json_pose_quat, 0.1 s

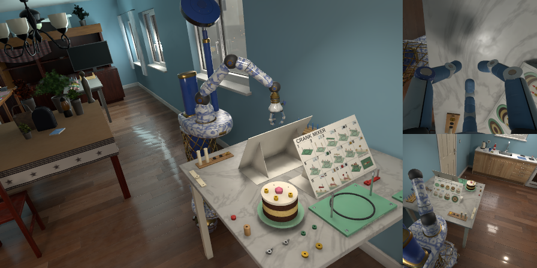R 406 361 119, 0 0 -100, 94 -34 0, 32, tips 0 -24 147, 21 12 146, -21 12 147. Base. Camera 1737 -727 876, -85 34 -41, 43 89 -16
{"arm": {"position": [0.406, 0.361, 0.119], "rotation": [0.001, 0.819, 0.574, -0.001], "gripper": 0.032, "thumb": [0.000, -0.024, 0.147], "index": [0.021, 0.012, 0.146], "middle": [-0.021, 0.012, 0.147]}, "base": [0.000, 0.000, 0.000]}

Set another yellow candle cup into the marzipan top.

{"arm": {"position": [0.401, 0.415, 0.110], "rotation": [-0.001, 0.821, 0.570, 0.003], "gripper": 0.031, "index": [0.020, 0.011, 0.146]}}
